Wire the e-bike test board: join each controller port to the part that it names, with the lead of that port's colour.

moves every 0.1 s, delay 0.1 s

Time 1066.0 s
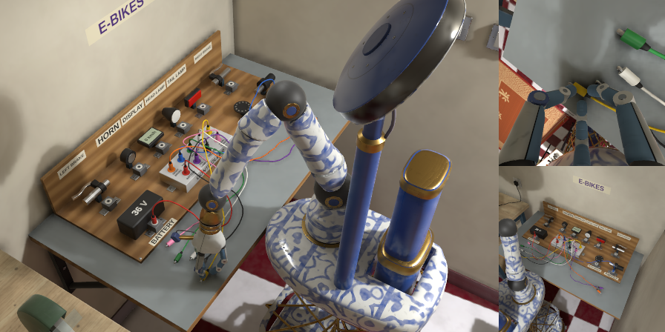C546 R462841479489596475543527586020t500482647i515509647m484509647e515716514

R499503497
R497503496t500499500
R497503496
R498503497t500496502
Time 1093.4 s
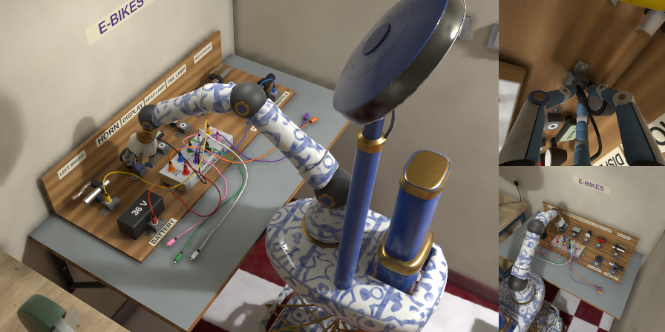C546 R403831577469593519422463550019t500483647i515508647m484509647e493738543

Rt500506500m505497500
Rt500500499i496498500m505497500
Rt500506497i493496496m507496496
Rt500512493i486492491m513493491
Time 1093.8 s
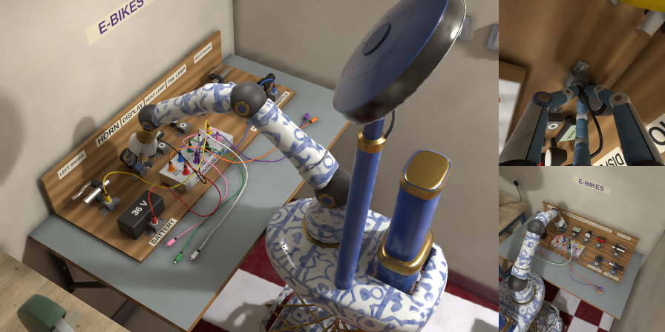C546 R403831577469593519422464550012t500485647i512507647m488506647e493738543

Rt500514493i484491489m514492490
Ri485492491
Rt500512494i486492491
hold
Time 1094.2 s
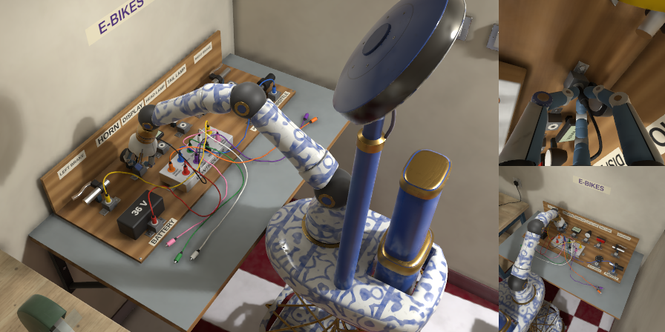C546 R403831577469593519422464550009t500487646i511506646m489506646e493739543

hold
Rt500514493i484491489m516492490
Rt500515492i482490488m518491489
Rt500517491i480488486m520490487
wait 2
R501502500t500522486i474485479m526486480
R501504500t500524485i472484477m528485478
R501506500
R500509501
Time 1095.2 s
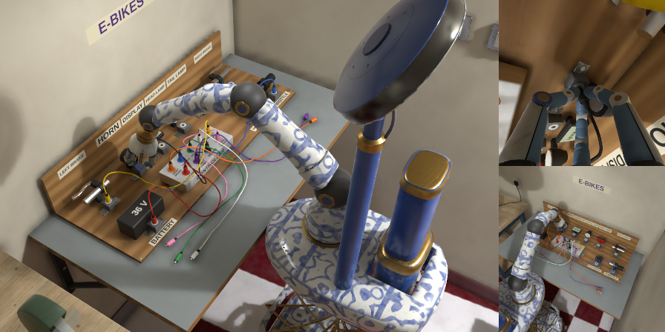C546 R403831577469593519422463550008t500488645i510506646m489506646e493738543

R500512501
R500514501
R500514501
R500513501500500499500
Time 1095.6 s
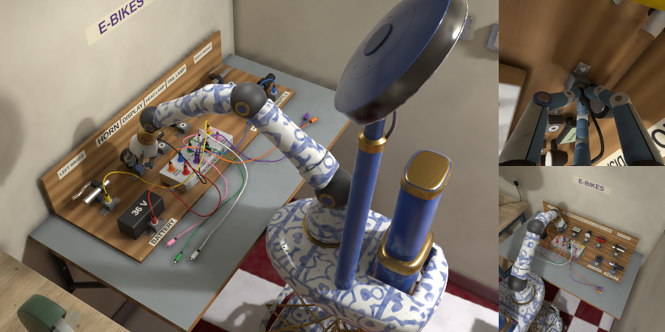C546 R403833577468593519422463550008t500490644i510507645m490507646e493739543

hold
R499509501
R499508501t500516491i478486484m522486484
R500504501t500506497i492495496m508495496
R500500500t500499500i500500501m500500501
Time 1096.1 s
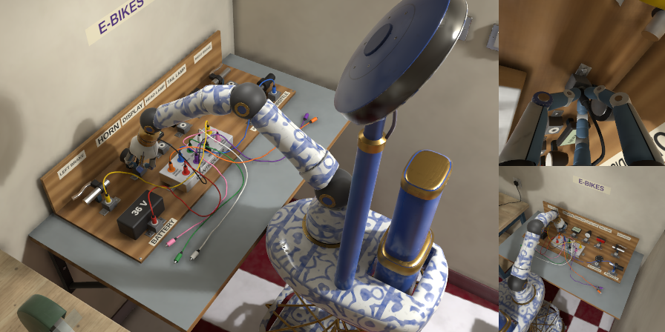C546 R403833577468593520422463550008t500489644i511507646m489507646e493739542

R500500500t500499500i501500500m499501500
R501498500t500499499i501501499m499501499
R505486499t500499499i501501499m499501499
R512471499
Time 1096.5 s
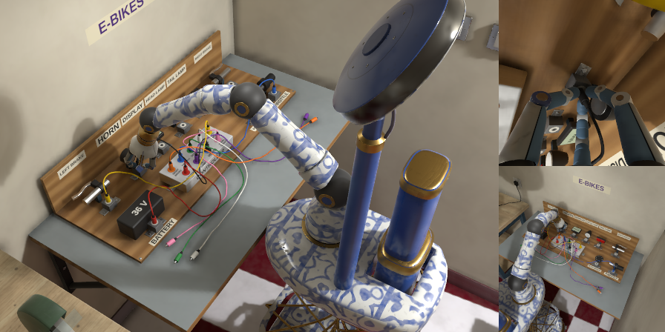C546 R403832577469593520422463550013t500487644i513509646m487509646e494737542

R524459501
R534456506500499498500t500499501i501500500m499500500e535470500
R543460513500495493500t500497502m498500501e535476504
R549468519499491488500t500497502i502500501
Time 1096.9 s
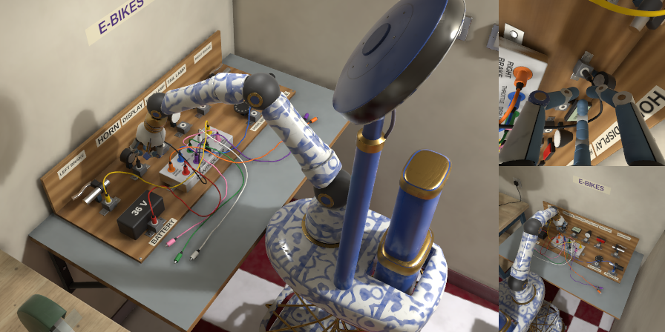C546 R415815578470593520420464549015t500486645i514509646m487509646e508725541

R552477522498488485500t500497502
R554483525497486484500m499500500
R555488527497485483500
R556492527497484482500t500499500
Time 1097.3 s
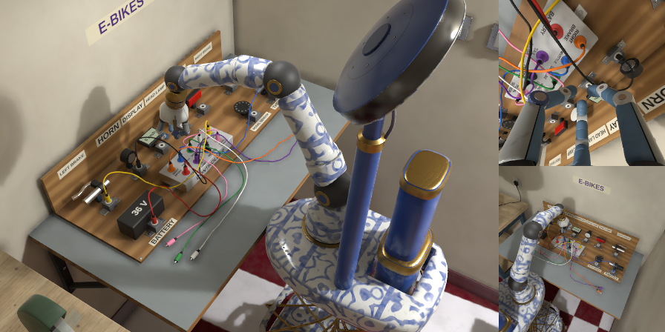C546 R438805588486598513407483533019t500482647i515509647m485509647e518721545

R556495528496482482500
R556497528496481483500
R557499528496480485500
R557500527496480487500
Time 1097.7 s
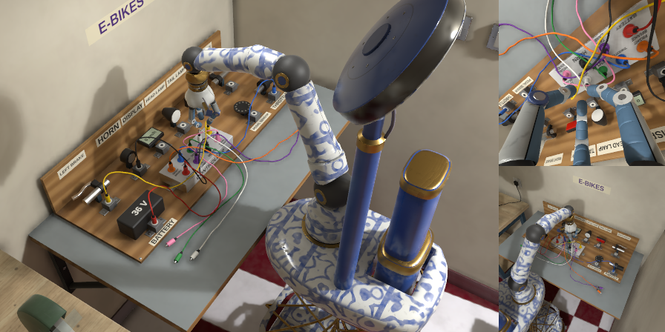C546 R462803599507600507400507507020t500482647i515509647m485509646e524721549

R557502527496480488500
R557504527497480490500
R557505527498481492500
R557506526499481494500
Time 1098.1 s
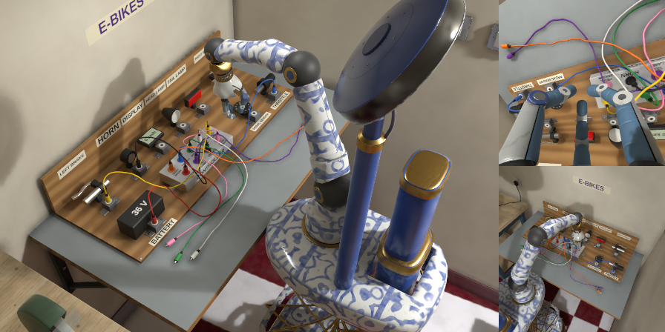C546 R487804611520598506405520477020t500482647i515509647m485509646e531719551

R556508526499482496500
R556510526500483497500
R556512526501484498500
R556514525502485499500
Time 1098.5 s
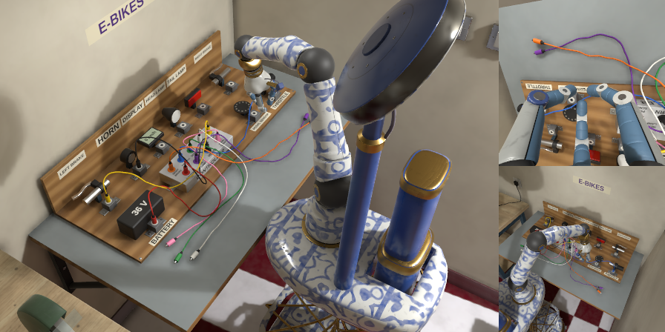C546 R512808622522597511415524453020t500482647i515509647m485509646e540718551

R554517525502487499500
R553520524501489499500e521503510
R550526523501492499500
R546531521
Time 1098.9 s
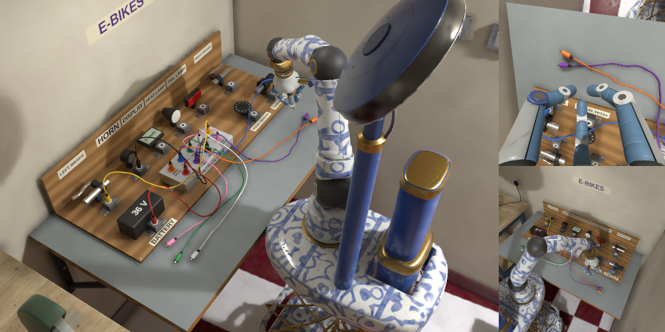C546 R535816632520597516425526439020t500482647i515509647m485509646e549719555

R531531515
R517527508
R506516503
hold
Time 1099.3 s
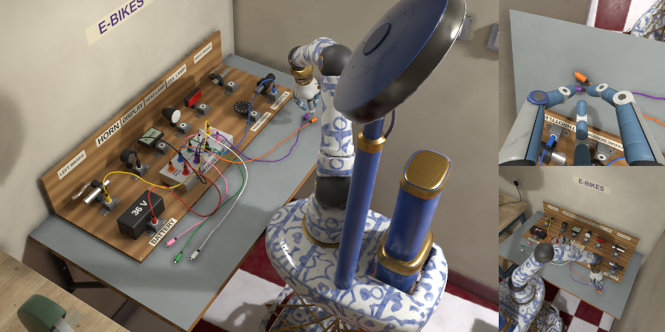C546 R547829638520597516427526437020t500482647i515509647m485509646e551723562

hold
R499500500500499500500
R500500500
hold
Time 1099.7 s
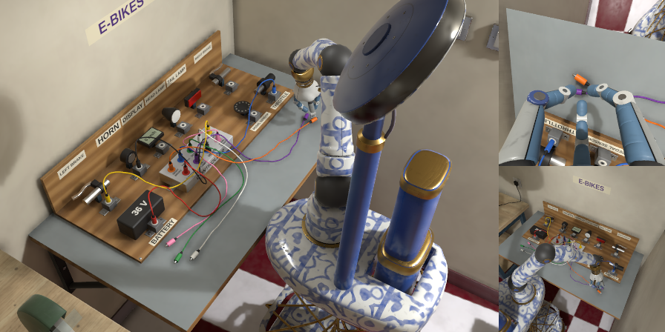C546 R547829638520596517427526437020t500482647i515509647m485509646e551723562

hold
R499500499 B500499500
R499500497 B501497500
R499499494 B502494500
R498500492 B503492500
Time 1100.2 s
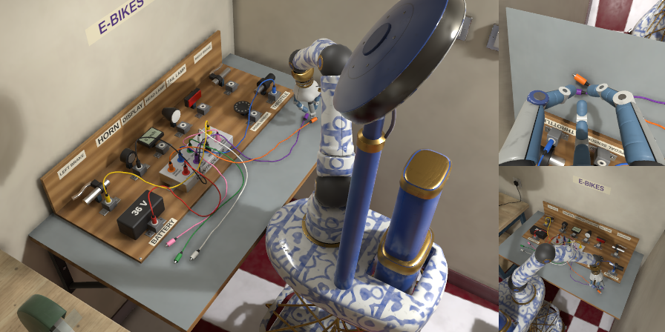C546 R547829638520596517427526437020t500482647i515509647m485509646e552722562

R497500490 B503490500
R497500489 B503489500
R497500487 B504488500
R496500486 B504487500
